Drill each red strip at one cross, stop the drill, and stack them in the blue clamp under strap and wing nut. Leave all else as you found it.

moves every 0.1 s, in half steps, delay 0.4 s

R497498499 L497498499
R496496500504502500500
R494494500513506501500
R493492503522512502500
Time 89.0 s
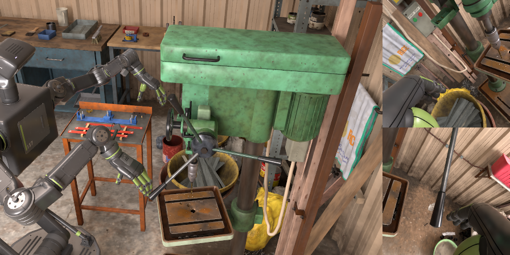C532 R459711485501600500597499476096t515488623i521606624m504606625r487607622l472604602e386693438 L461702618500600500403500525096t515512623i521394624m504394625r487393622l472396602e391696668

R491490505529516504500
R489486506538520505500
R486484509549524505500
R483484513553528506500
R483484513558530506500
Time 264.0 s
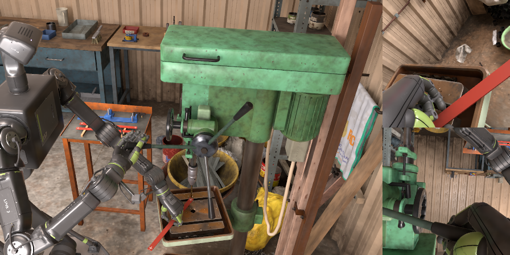C532 R468666493555439557480557580000t515558618i523558625m505538619r488548620l473550609e386721424 L490792515499600498417500556012t517472606i517434608m507456574r490460566l478461559e417724579

hold
Rt507512494
hold
Rt507512493
hold
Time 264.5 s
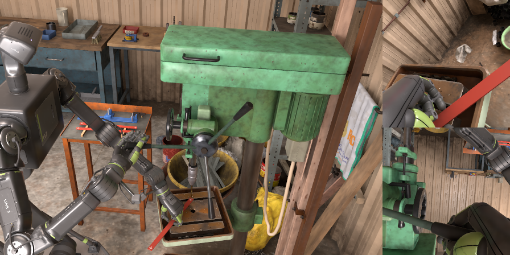C532 R468666493555439557480557580000t515558618i523558625m505538619r488548620l473550609e386721424 L490792515499600498417500556012t517472606i517434608m507456574r490460566l478461559e417724579

hold
R498520488498500488500
R494542489495500476500
R494560489496498467500
R496564489495498463500
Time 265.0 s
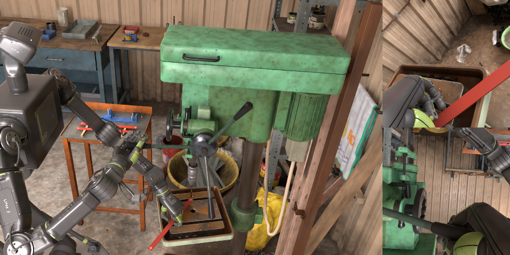C532 R468666493555439557480557580000t515557618i523558625m505538619r488548620l473550609e386721424 L490792515499600498417500556012t517472606i517434608m507456574r490460566l478461559e417724579

R500564489496500465500
R504560488496500467500
R507552489496500472500t508512493
R507542489497500475500
R507532489497500482500
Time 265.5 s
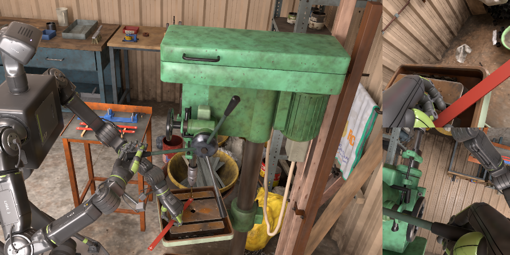C532 R466677494541430559493562578000t515557618i523558625m505538619r488548620l473550609e381729432 L490792515499600498417500556012t517472606i517434608m507456574r490460566l478461559e417724579

R507524489497500486500 L499498498
R504516488496502491500
R502512489498502494500
R502508489497500497500
R502508489497500497500
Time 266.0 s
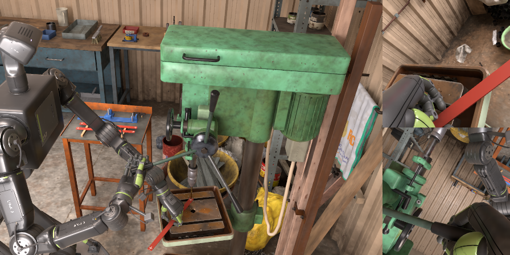C532 R467690494522423560508563577000t515557618i523558625m505538619r488548620l473550609e381734441 L490792515499600498417500556012t517472606i517434608m507456574r490460566l478461559e417724579

R502506489499500496500 L500500496
R502506489499500496500 L504502494t500496500i500505500
R502506489
R502506489497502497500 Lt500496500i500505500
R502506489 Lt500501500i500505500
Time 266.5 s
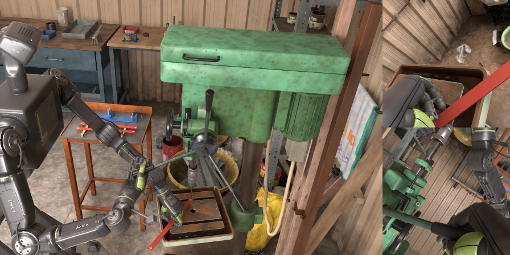C532 R467692494519423561511563577000t515557618i523558625m505538619r488548620l473550609e381735442 L490792515499600498417500556012t517472606i517434608m507456574r490460566l478461559e417724579

R502508489497500497500 L499500498t500500499i500502499
R502508489 Lt501497499i501503498m500500498r500499498l501500498
R504508488499502496500 Lt501494498i501504497m500500497r500500497
R504510488 Lm500500497r500500497l501500497
R504512488 Lt501494497i501507497m500500497r500500497
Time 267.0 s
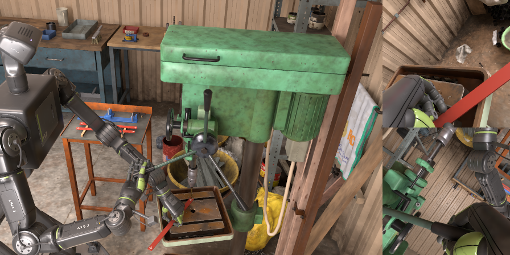C532 R468693494517422561513563577000t515557618i523558625m505538619r488548620l473550609e381735443 L491792514499600498417500556007t517470606i518438608m507456574r490460566l478461559e417723577

R504512488497500499500 Lm500500497r500500497l500500498
R504514488497500497500t507513492r500499500 Lm500500497r500500497l500500498
R506514487 Lm500500497r500500497l500499498
R506514487499502498500
R506516487499502498500r500499500 Lm500500497r500499497l500499498
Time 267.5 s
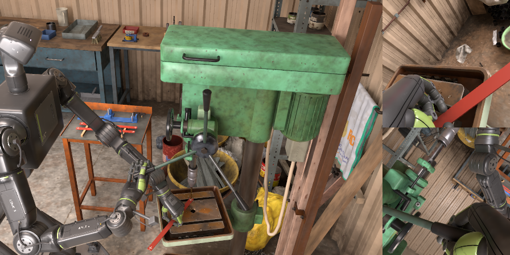C532 R468694494515422561515562577000t515557619i522558625m505538619r488547620l473550609e382735443 L491792514499600498417500556007t517469606i518438608m507456570r490460563l479460556e417723577

R506516487497502499500
R508518486497502499500
R508518486499502496500t507514492r500499500 Lm500499498r500499499l500499498
R508518486t505520487i498481491m500501501
R508520486
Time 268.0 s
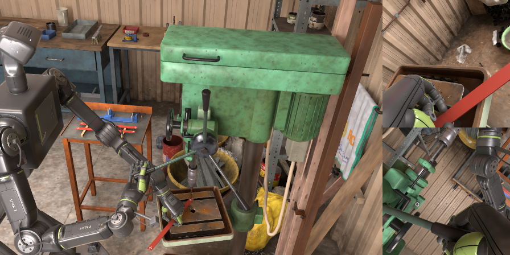C532 R468694494512422561517562576000t515556619i522557625m505537619r488546620l473550609e383735444 L491792514499600498417500556007t517469606i518438608m507456565r490460558l478459553e417723577

R510520486497502499500i495482492r500499500 Lr499499499
R513520482t502519488i492486494
R511522485499504496500i495484493r501499500
R508522486i499481492r501498499
R510522486499502498500
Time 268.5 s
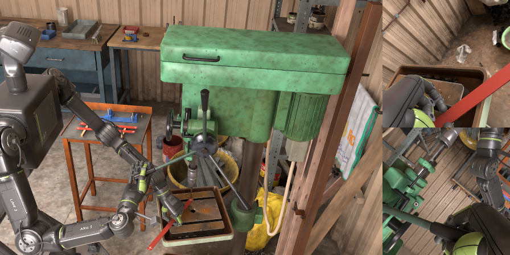C532 R468695494510422561517562576000t517557618i528554624m505538619r488545620l473550609e383735444 L491792514499600498417500556007t517469606i518438608m507455563r490459557l478458551e417723577

R510522486i497482492
R510524486r499500500
R510524486497502499500
R508524486
R510524486499500498500r501499500
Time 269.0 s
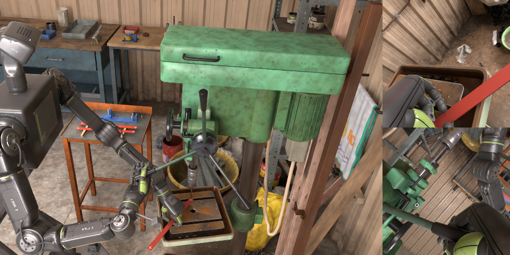C532 R469696494508422562520562576000t513557618i520557625m505538619r489544619l473550609e384735445 L491792514499600498417500556007t518469606i518438608m507455563r490458556l478458551e417723577

R510524486r501500500
R510524486499502498500
R510526486
hold
R510524486498500501500
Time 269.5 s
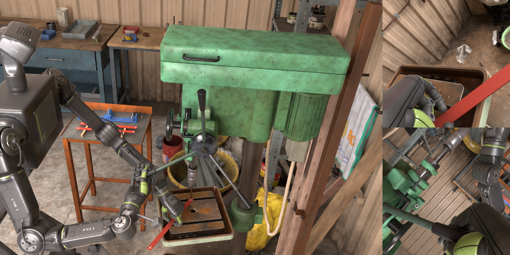C532 R469697494506422562522562576000t513556618i520557625m505538619r488544619l473550609e385735445 L491792514499600498417500556007t517469606i518438608m507455563r490458556l478458551e417723577

hold
hold
hold
R508518486
hold
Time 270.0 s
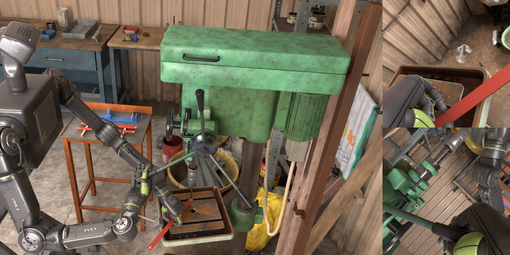C532 R469698494505422562523561575000t513556618i520557625m505538619r489544619l473550609e385735446 L491792514499600498417500556007t517469606i518438608m507455563r490458556l478458551e417723577

hold
R506516487
R506516487500502500500
R506516487
R506516487
